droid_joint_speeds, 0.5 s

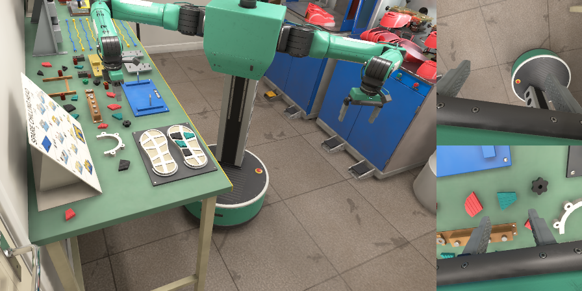R joints 108 81 -112 120 91 -85 -94, 449 -428 981, -1 1 -100, 74 67 0, 55. L joints 104 103 -92 125 -86 101 -141, 345 526 1054, 0 0 -100, 29 -96 0, 110. Torso joints 646. Base. Camera 1475 224 1700, -76 -15 -63, -27 96 9

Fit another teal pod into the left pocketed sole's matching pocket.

[-0.26, -0.02, -0.10, -0.05, -0.21, 0.30, 0.00, 0.50, 0.00, 0.00, 0.00, 0.00, 0.00, 0.00, 0.00, 0.00, 0.000, 0.000, 0.000, 0.000]
